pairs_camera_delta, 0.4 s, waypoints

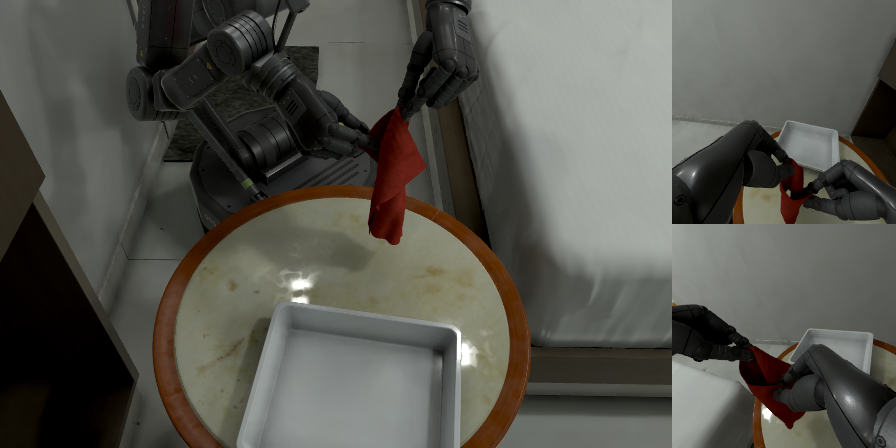R 47 -119 800, 81 29 51, 11 78 -62, 0, tips 15 40 126, 16 53 126, 6 45 63, -10 43 56, -22 42 51. L 93 -151 741, -51 76 41, -44 -64 63, 0, tips 16 -40 125, 16 -53 126, 6 -45 63, -10 -43 56, -22 -42 51. Camera 1274, 0 -67 -74

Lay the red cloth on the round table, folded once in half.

R: position x=-18 y=-19 z=-51 rotation rx=-4.3 ry=-14.1 rz=+6.5 thumb thumb_x=+2 thumb_y=+19 thumb_z=-7 index index_x=+4 index_y=-18 index_z=-7 middle middle_x=+0 middle_y=+0 middle_z=+0 ring ring_x=+0 ring_y=+0 ring_z=+0 little little_x=+1 little_y=-1 little_z=+0 | L: position x=+5 y=+3 z=+7 rotation rx=-1.7 ry=-2.7 rz=+2.5 thumb thumb_x=+0 thumb_y=-18 thumb_z=-7 index index_x=+3 index_y=+17 index_z=-7 middle middle_x=+0 middle_y=+0 middle_z=+0 ring ring_x=+0 ring_y=+1 ring_z=+1 little little_x=+0 little_y=+0 little_z=+0
